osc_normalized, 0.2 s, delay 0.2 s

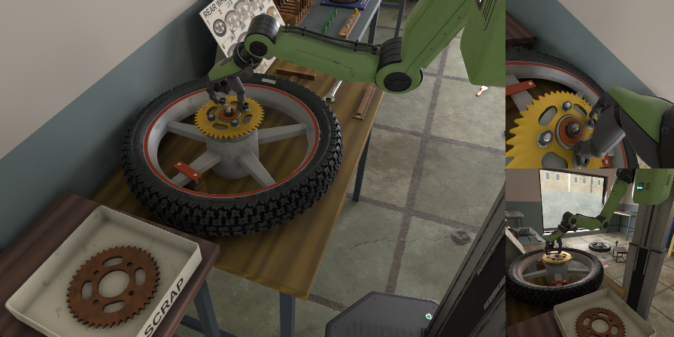R 556 -283 178, -2 -10 -99, 97 -23 0, 34, tips 20 14 125, 16 82 125, 6 44 74, -10 40 66. Base. Camera 288 535 777, 19 -69 -70, -98 -20 -6

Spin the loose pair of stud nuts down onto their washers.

[-0.059, -0.009, 0.004, -0.013, 0.003, -0.004, 0.37, -0.014, -0.008, -0.001, 0.002, -0.015, 0.006, 0.000, 0.000, 0.000, 0.000, 0.000, 0.000, 0.001, 0.000, -0.002]
